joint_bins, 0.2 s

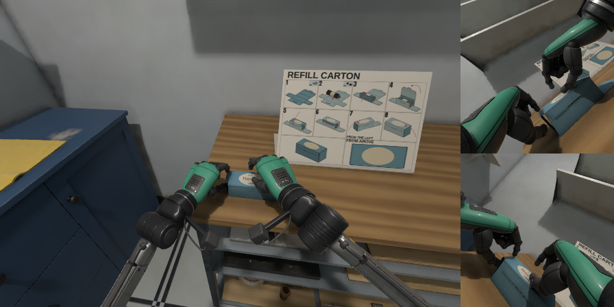R joints 32 34 -44 122 -10 -38 48, 551 -7 72, 64 33 -70, 62 32 72, 7, tips 16 34 122, 15 67 125, 6 43 75, -10 40 66, -21 39 60. L joints 6 13 -14 121 21 -25 -8, 556 74 47, 70 -31 -64, -58 26 -77, 17, tips 16 -25 125, 15 -70 126, 6 -44 74, -10 -40 66, -21 -39 60. Torso joints 189. Base. Camera 176 9 427, 79 9 -61, 10 -99 -2

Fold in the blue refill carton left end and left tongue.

129 127 128 123 128 131 128 42 127 127 128 128 128 128 128 128 128 128 128 128 128 128 128 128 128 128 127 128 128 128 45 128 128 128 128 128 128 128 128 128 128 128 128 128 128 128 128 128 128 128
